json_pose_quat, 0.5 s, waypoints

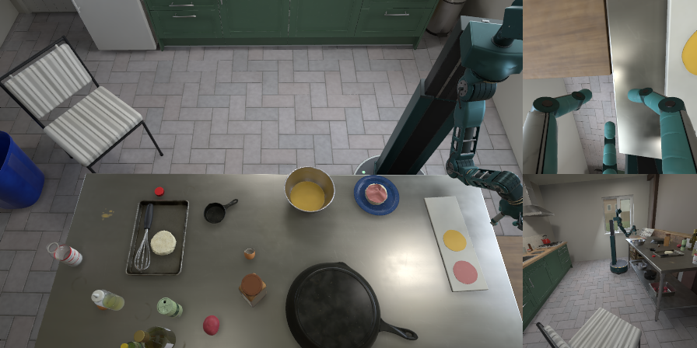R 460 230 991, 1 21 -98, -41 -89 -19, 63, tips 0 -39 153, 34 20 152, -34 20 152. Base. Camera 1149 -582 2306, -46 -12 -88, -22 98 -2
{"arm": {"position": [0.460, 0.230, 0.991], "rotation": [0.102, -0.972, 0.209, 0.017], "gripper": 0.063, "thumb": [0.000, -0.039, 0.153], "index": [0.034, 0.020, 0.152], "middle": [-0.034, 0.020, 0.152]}, "base": [0.000, 0.000, 0.000]}

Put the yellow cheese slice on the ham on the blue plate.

{"arm": {"position": [0.560, 0.072, 0.973], "rotation": [0.089, -0.939, 0.331, -0.031], "middle": [-0.035, 0.020, 0.152]}}
